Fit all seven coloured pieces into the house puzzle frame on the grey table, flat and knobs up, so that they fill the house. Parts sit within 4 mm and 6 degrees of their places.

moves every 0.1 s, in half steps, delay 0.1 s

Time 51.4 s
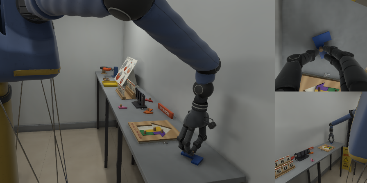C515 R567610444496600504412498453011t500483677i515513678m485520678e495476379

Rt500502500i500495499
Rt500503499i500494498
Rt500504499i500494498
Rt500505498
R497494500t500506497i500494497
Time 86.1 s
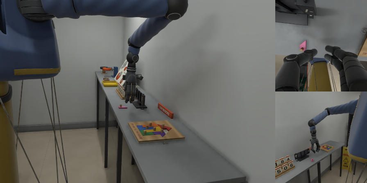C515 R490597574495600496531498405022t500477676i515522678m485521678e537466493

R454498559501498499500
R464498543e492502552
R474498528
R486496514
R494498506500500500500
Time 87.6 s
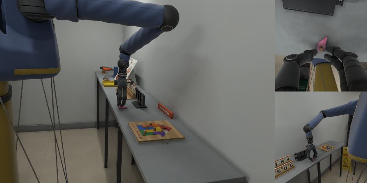C515 R480610587495600496532498405017t500479676i515520677m485519678e535477509

R497498500i500496499
Rt500496501i500502501m500504501
hold
Rt500495502
hold
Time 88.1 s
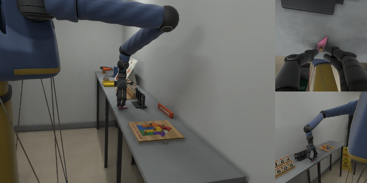C515 R480610587496600496532498405019t500478676i515520678m485520678e535477509

Ri500501500
Rt500503500i500497500
hold
Rt500504500
Rt500504500i500497500
Ri500496500
hold
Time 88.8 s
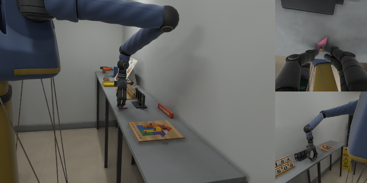C515 R480610587496600497532498405012t500483676i515516678m485520678e535477509

Ri500496499
Ri500495499
hold
Ri500495499
Ri500495498
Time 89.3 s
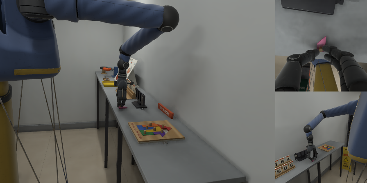C515 R480610587496600497532498405010t500483677i515512678m485520678e535477509

Rt500502500i500494498
Rt500503500i500494497
R499496501t500504500
R499490501i500494497
R496480501
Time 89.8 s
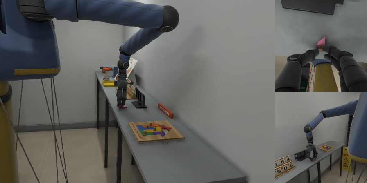C515 R480610587496600497532498405010t500483678i515511677m485520678e535476508

R496462501
R497446500
R497442500e502458490
R497448500e500460494
R497466503
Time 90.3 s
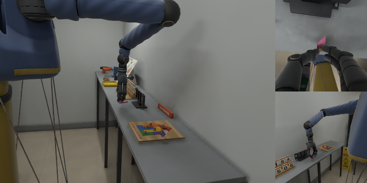C515 R480598587496600497532498405010t500483678i515510677m485520678e535467507

hold
hold
R497500500
hold
hold
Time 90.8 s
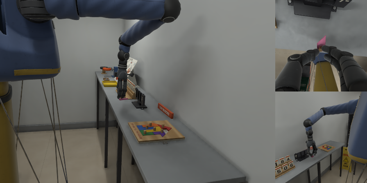C515 R480596587496600497532498405010t500483678i515510677m485520678e535466507

R523492466500514500500
R550486431501530501500
R568486406504542501500
R572492402504548501500e506502343
R572494402504554501500e496500342
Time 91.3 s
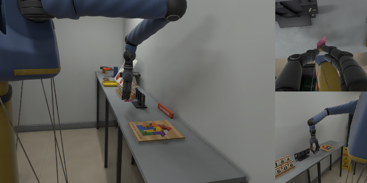C515 R494594568494600501503501400010t500483678i515510677m485521678e538465477

R569492408504556501500e486504343
R571492406504560501500e477506338
R571492403503564500500e468510344
R572492399504566499500e458508351
R571494401504564499500e452504359
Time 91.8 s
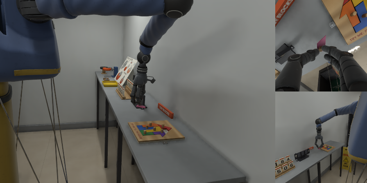C515 R514592542495599509446505416010t500483678i515510677m485521678e531467435

R572494402504562499500e447506368
R572494402504562496500e441510373
R572494402504560496500e438512385
R572496402503556497500e439512397
R568504409501546496500e449512422
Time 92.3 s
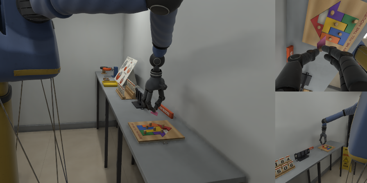C515 R537591511504599514408509463010t500483678i515510677m485521678e515469403

R559518417501538496500e456512437
R542538443500524497500
R519550473499510499500
R504548493
R499532501500500497500
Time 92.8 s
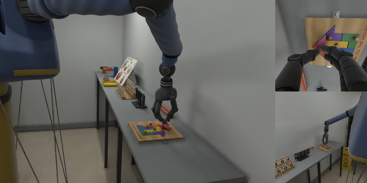C515 R546602501507599513403510478010t500483678i515510677m485521678e510473395

R496516501
R494504500
hold
R497498500
R499498501
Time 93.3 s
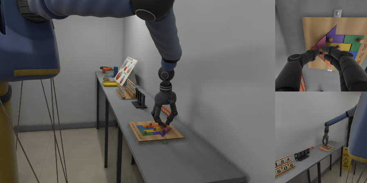C515 R545605500508599514403511478010t500483678i515510677m485521678e509474395

hold
hold
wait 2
R496498501500502500500
R497500503
R497502503
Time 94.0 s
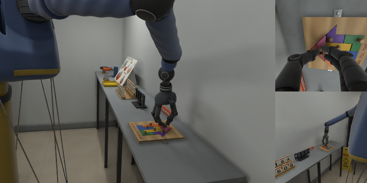C515 R545605501508599514403511478010t500483678i515510677m485521678e510474395

R497502500500500497500
R497506500
R497508500
R497506503
R497504503
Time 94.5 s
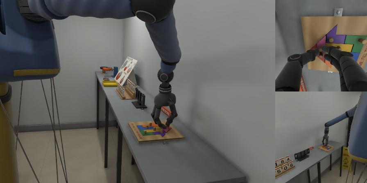C515 R545607501509599514403512478010t500483678i515510677m485521678e510475396

R497504500
R497504500
hold
Rt500501498i500498500
Rt500500498i500497500
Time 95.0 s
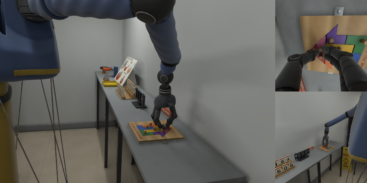C515 R545608501509599514403512478010t500483678i515510677m485521678e510475396

Rt500499498
Rt500502498i500497500
Rt500504498i500496499
Rt500501499i500503500
Rt500499500
Rt500497500
Rt500495501i500503500
Rt500497501
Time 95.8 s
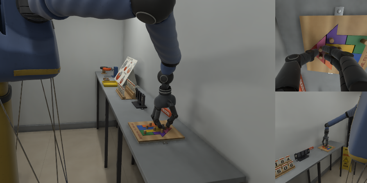C515 R546609501509599514403512478014t500480676i515512677m485521678e510475396

Rt500500501i500503500
hold
Rt500502500i500503500
hold
Ri500503500
